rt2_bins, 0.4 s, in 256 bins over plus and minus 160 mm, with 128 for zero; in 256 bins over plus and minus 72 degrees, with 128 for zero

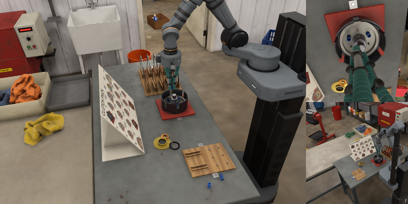R 492 -107 1016, 0 1 -100, -83 -55 -1, 10. Base. Camera 771 960 1753, -13 -79 -60, -98 21 -6

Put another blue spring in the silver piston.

0 121 113 85 128 129 123 255 128 128 128
